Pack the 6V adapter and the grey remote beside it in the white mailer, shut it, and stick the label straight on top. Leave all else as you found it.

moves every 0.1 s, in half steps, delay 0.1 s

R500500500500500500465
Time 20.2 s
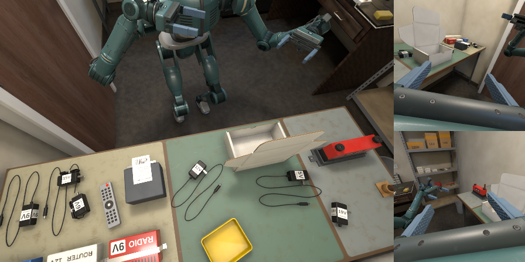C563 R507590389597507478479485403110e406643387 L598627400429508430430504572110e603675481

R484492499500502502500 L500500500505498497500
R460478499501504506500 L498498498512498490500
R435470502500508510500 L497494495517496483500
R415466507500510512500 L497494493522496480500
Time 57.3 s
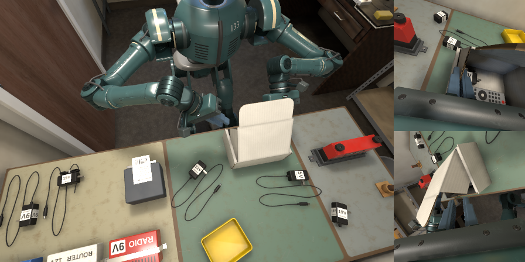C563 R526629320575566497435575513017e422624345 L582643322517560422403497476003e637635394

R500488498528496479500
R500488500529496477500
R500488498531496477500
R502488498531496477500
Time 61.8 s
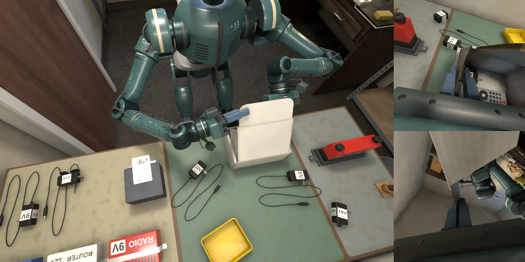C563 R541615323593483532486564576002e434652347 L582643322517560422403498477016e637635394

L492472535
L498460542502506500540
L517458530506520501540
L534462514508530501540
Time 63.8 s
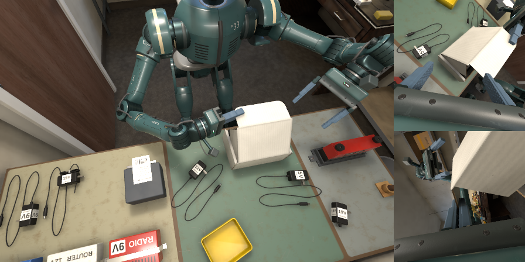C563 R540625328592500540499600502002e436656348 L589617323447578467433486573102e640622396

R501518496463502491500 L442494481510536502500
R501516496463502491500 L442494481510534502500
R501516494463500491500 L444494484510534502500
R501516494465500492500 L444500486508534501500e449470456
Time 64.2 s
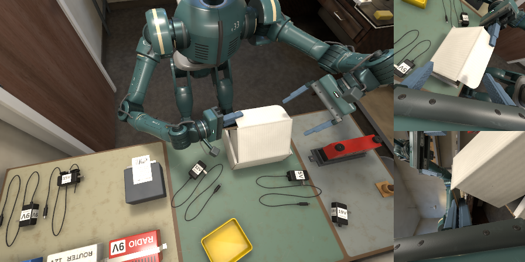C563 R541629328592506539505596473002e437657349 L577616319440579488456480588102e629619382

R501516492465500492500 L442510485508532499500e452466463
R501516492463500491500 L447526488506526499500e462478473
R502514490463500491500 L456550496504514501500e484506487
R501510492473500493500 L467562500502504502500
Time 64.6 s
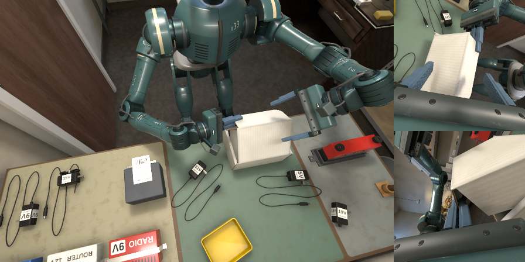C563 R541633326592511537510585448002e438658349 L564619316440579508479474594102e619613373

R501504496487500496500 L473560501
L481544503500500500500
L491520502
hold
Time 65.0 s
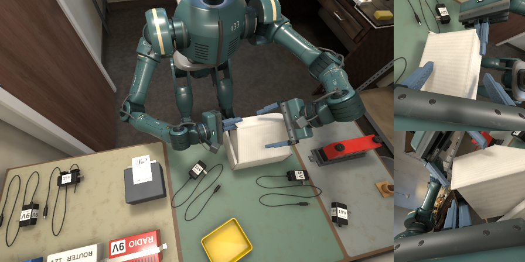C563 R541634325593514535512577438002e438659349 L558631317439579510481473594102e619619373

hold
L500506500500500500496
R500500500500500498514 L498514502
L498516502
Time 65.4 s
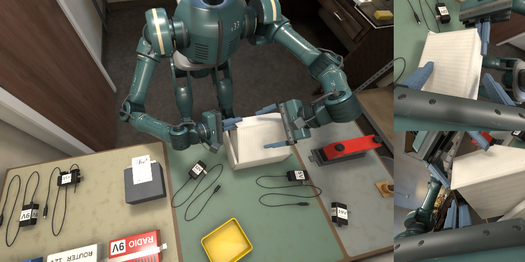C563 R541634325593514535512577438002e438659349 L558632317439579510481473594098e619620373

R498500498 L498514502498500500500
R481498492
R462496483 L500508500
R451494479
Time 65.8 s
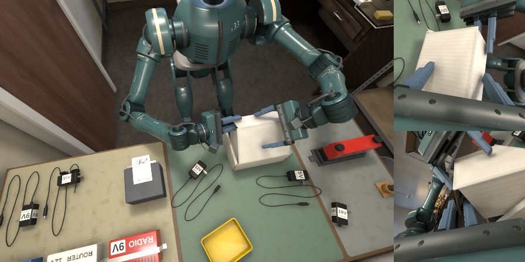C563 R540634325593513535513577438016e437659349 L557634317439579509481474595099e620621374

R447492478
R449492480 L500512498494500499500
R456494484 L501516496486500497492
R476498489 L501516494483500495500
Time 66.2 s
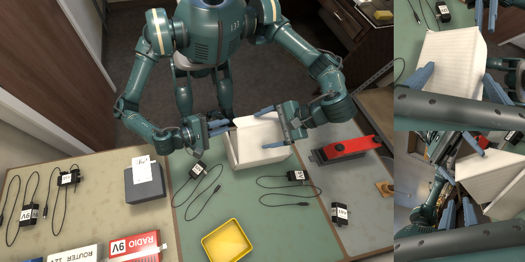C563 R529633321593513535513577438016e431657351 L557634317439579509481475595099e620622374

L501514494483500495484
R500500500 L501512492484500497500
L501510492484500497476
L501508492486500497500
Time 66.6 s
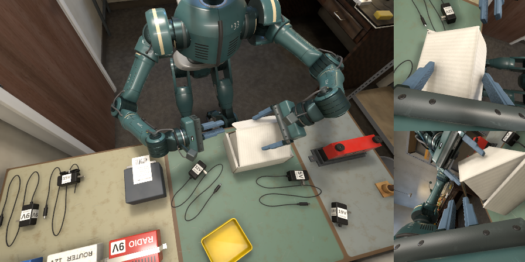C563 R525632319593513535513577438016e430656351 L557637316442581498480489597098e623623377

L501508492488500498472
L501508496492500499500
L500508502
L499508504500500498500
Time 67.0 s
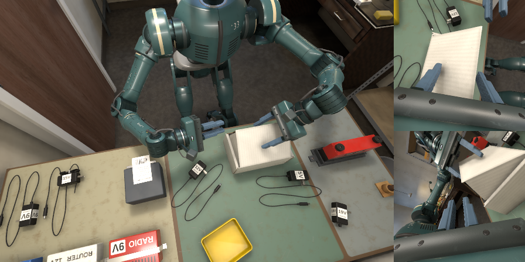C563 R525632319593513535513577438016e430656351 L558638314443582489480499598071e625624378

hold
hold
L500504502
hold
L499510504496500499500
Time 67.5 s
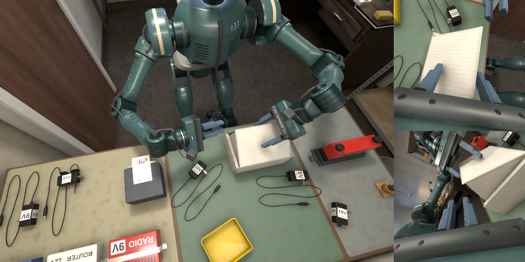C563 R525632319593513535513577438016e430656351 L558638314444582488480501598067e625624379

L499514508490500498500
L499518508489500496500
L499518508489500496500
L499516506490500498500
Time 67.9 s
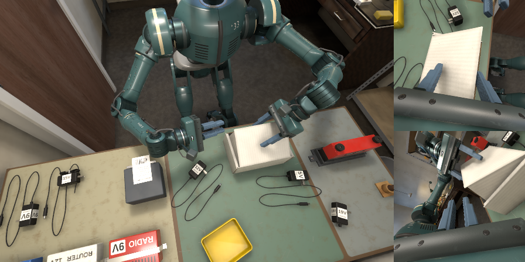C563 R525632319593513535513577438016e430656351 L558640315446581480480510597067e628626381

L499512504494500499500
L499508504498500498500
hold
hold
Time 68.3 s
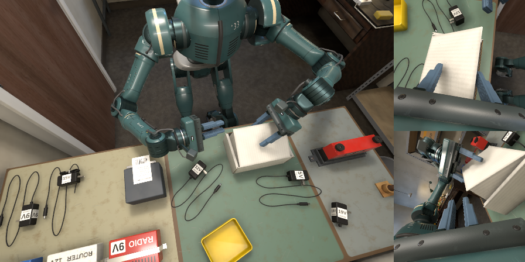C563 R525632319593513535513577438016e430656351 L557642316447581475480516597067e630627383

L499504508508500501525
L497502514514500503500
L497500514516498503500
L496500513516498503500
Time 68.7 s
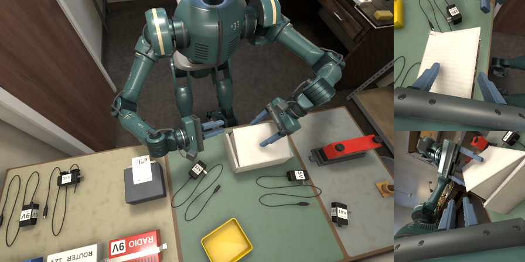C563 R525632319593513535513577438016e430656351 L557642317446581479479511597083e629627383

L496508513512498502500
L496520513510500502500
L498532512510500502500
L499532508508500501500
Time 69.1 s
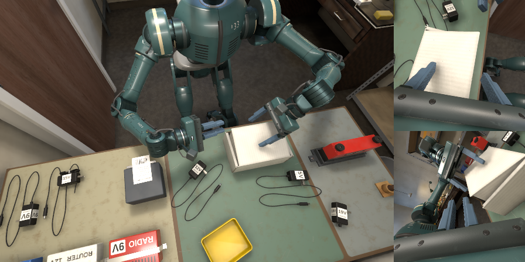C563 R525632319593513535513577438016e430656351 L557644320444582485478503597092e629627383

L499528506
L499524504
L500518502
hold
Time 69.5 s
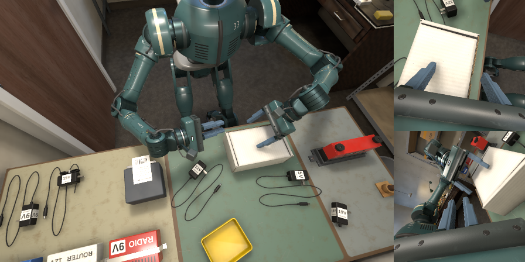C563 R525632319593513535513577438016e430656351 L556648320444581486478502597092e630630384

hold
R487504496489498502523 L500482500504500499460
R470508495477498504500 L500452500502500500460
R461508493469496502500 L498430500498500502460
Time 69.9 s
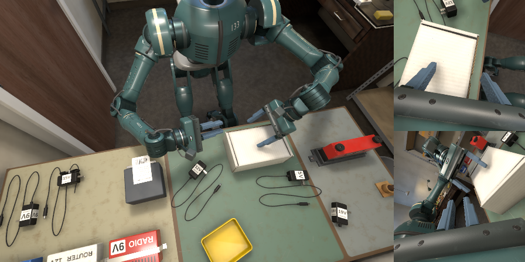C563 R523633319592516535512574434023e429656351 L557645320444582486478502597086e630629384

R456508494467494502500 L500436500500500500460
R455510492465494504500 L500460498500500500460
R455510492465494504500 L500486500500500500460
R455508492465496504500 L500498500500500500460
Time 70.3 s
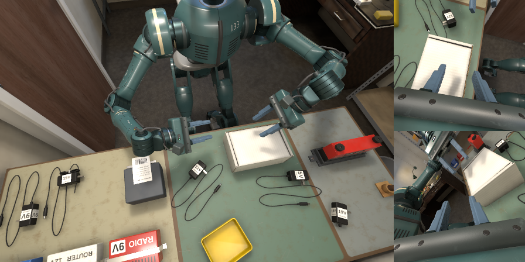C563 R513635317590527533514555417039e424653353 L556634320444581485478502597050e628623381

R455510492465496504500 L500502500500500500460
R455510492465494504500 L500502500500500500464
R455510492465494504500
R453510489464494506500
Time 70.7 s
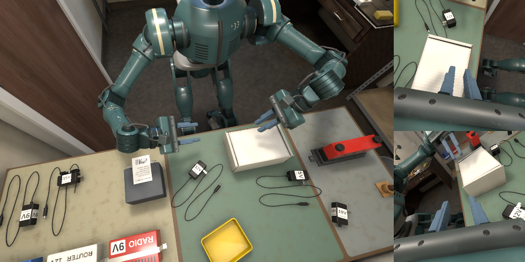C563 R503636315588538527516531406039e419651355 L556634320444581485478502597014e628623381

R455510490466494506500
R455508490467496504500
R453508491465496504500
R455508492465494504500
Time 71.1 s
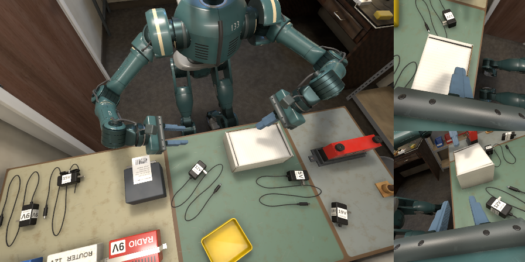C563 R492638313586548519519505402039e413648359 L556634320444581485478502597000e628623381

R455510490465494504500
R455508488465494504500
R455508488467494504500
R455508490467496504500
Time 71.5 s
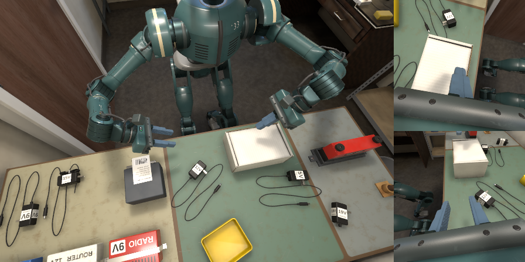C563 R482640311583555508524479405039e407646364 L556634320444581485478502597000e628623381

R453506489465496504500
R453506489465494504500
R455506488465494504500
R455508490465496504500
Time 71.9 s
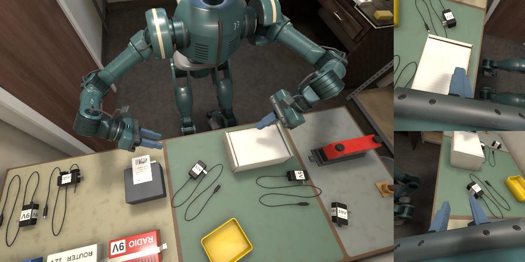C563 R472642309581558497528455415039e402645371 L556634320444581485478502597000e628623381

R453506489465496504500e484506534
R453506489467494504500e489510528
R455506488467494504500
R455506488465496504500
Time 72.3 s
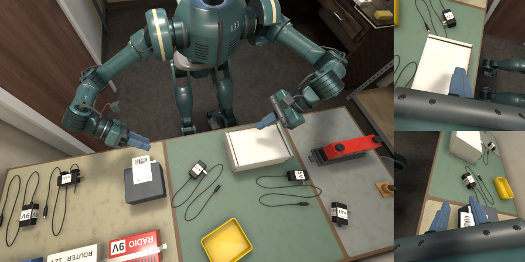C563 R463643307580558486532437429039e398645378 L556634320444581485478502597000e628624381

R455504490465496504500
R455504490465494504500
R455504490465494504500
R455506488465496504500
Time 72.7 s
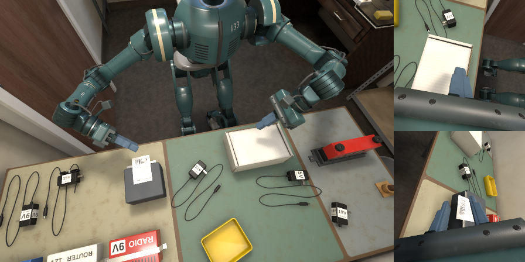C563 R451644304579554472538420453039e398650384 L556634320444581485478502597000e628624381

R455504490467496504500
R461504491471496505500
R469504492475496504500
R482502497486498501500
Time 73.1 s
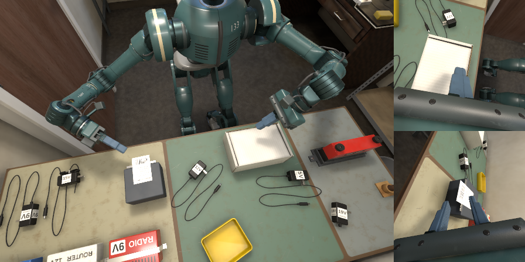C563 R442644302579548462541412475039e400656387 L556634320444581485478502597000e628624381

R494500499
hold
hold
R522506492
R539512485
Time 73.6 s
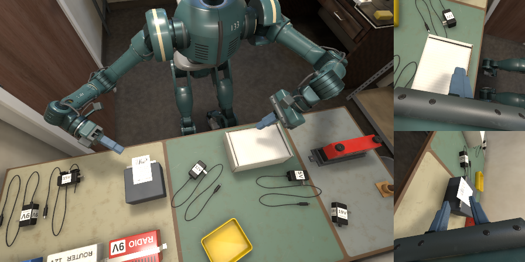C563 R441645302579547460542412479039e400657388 L556634320444581485478502597000e628624381

R540516483
R533516484500498500500
R531516485
R529514487
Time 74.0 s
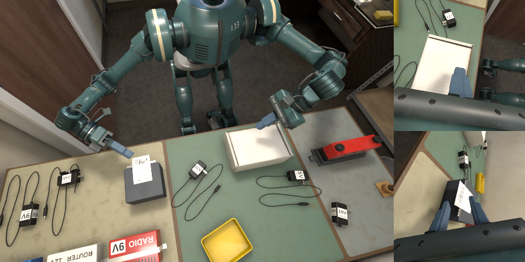C563 R449648298579547461542412479039e402658385 L556634320444581485478502597000e628624381

R518508493
hold
hold
R500502500500500500461
hold
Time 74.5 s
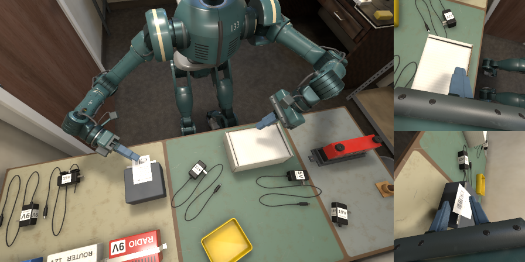C563 R453650296579547461542412479039e403659384 L556634320444581485478502597000e628624381

hold
hold
hold
hold
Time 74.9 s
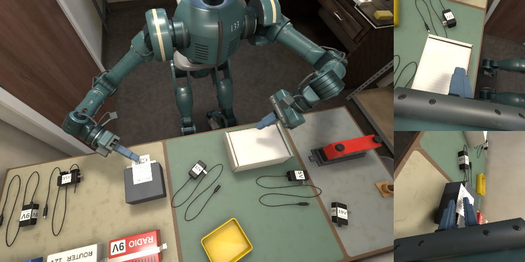C563 R453650296579547461542412479012e403659384 L556634320444581485478502597000e628624381

hold
hold
hold
hold
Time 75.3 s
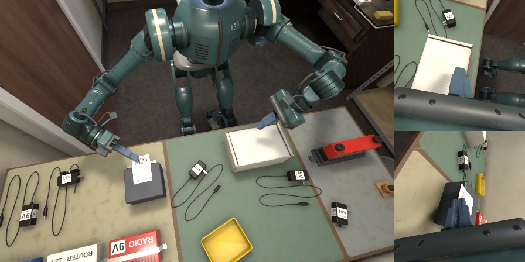C563 R453650296579547461542412479003e403659384 L556634320444581485478502597000e628624381

R498482500 L512490492500490500500
R498460500 L523480484500480502500
R495438503 L532474479499474504500
R497428506 L537470476501470504500
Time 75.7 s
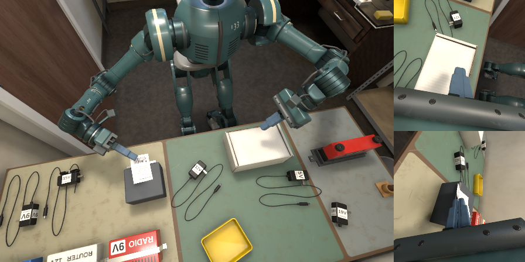C563 R452644296579547461542412479000e402657383 L560631318445581480468502595000e629622382

R516428511 L539468475501468504500
R544434516498502500500 L537470474499468504500
R574460518 L535474478500472502500
R596486520498502500500 L530478483500478502500
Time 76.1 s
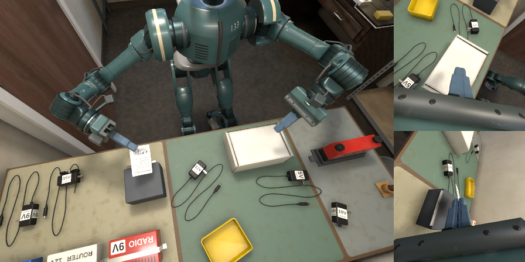C563 R457630298579547460542412479000e399649379 L567625313448579468449501586000e632619385

R604498521498502500500 L516488491500488502500
R606500521498502500500
R606502519498502500500e523504464
R606500519498502500500e535510452
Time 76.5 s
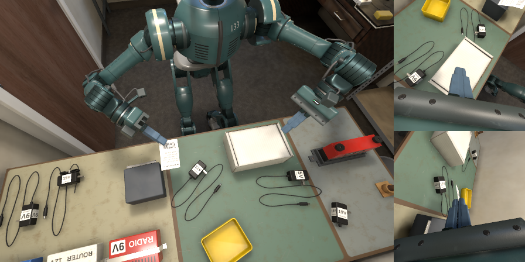C563 R482629303578547458542412479000e401648375 L571622311450579463440500580000e633618386

R606500521498502500500e544516447
R606500521498502500500
R608500522
R606500521
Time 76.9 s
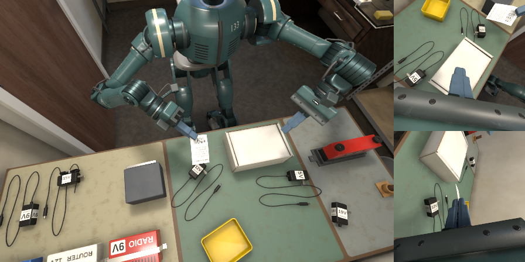C563 R502629307577547457542412479000e411650363 L571622311451579463440500580000e633618386

R604502521
R604504521
R606506521e596516454
R604508521e598516463
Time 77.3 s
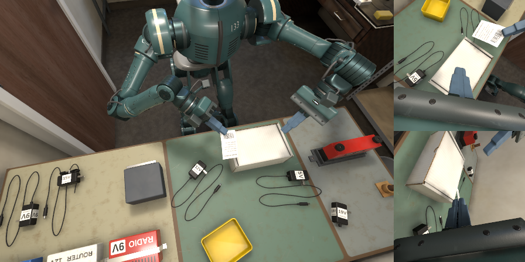C563 R529630312577547456542412479000e428653350 L571622311451579463440500580000e633618386

R604510521502500498500
R602512521
R588510518502498498500
R569506515
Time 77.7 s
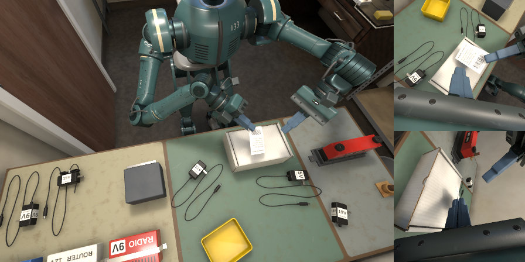C563 R552633317577547457542412478000e450655343 L571622311451579463440500580000e633618386

R537504509
R512502502
R500500500
hold
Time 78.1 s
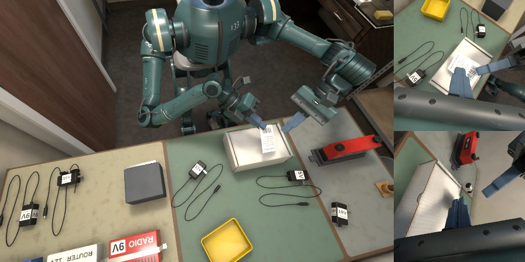C563 R559633318578547458541412478000e458655342 L571622311450579463440500580000e633618386

hold
hold
R498500498
hold
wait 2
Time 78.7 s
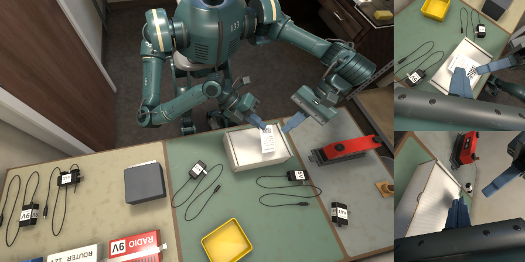C563 R559633318578547458541412478000e458655342 L571622311450579463440500580000e633618386

R496520497 L489518492
R492538497 L479538484
R491540496500502500500 L469558478
R494534499 L468564476
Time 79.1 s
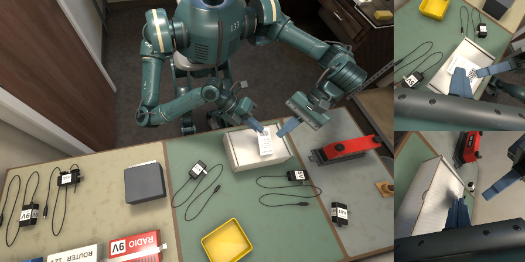C563 R557639317578547458541412478000e456657343 L568628309450579463440500580000e632620385

R494532501 L469562480
R493526503e489520514 L475552483
R493524505 L485542491
R493522503500500500514 L494532497
